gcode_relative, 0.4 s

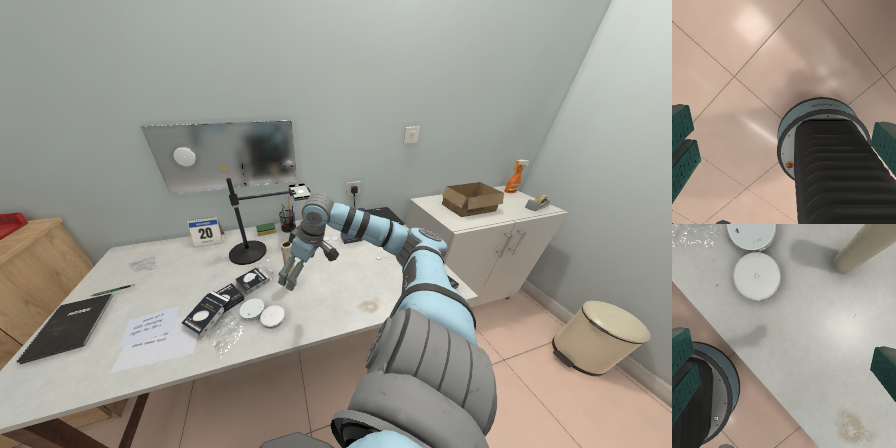R 387 -446 228, 33 1 -94, 8 -100 2, 120. L 552 212 211, 0 0 -100, 0 -100 0, 120. Camera 63 -79 686, 41 -74 -53, -88 -48 0

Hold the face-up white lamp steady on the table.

T1 G91 G1 X48.1 Y29.5 Z-0.9 A1.6 B-2.7 C2.6 S120.0
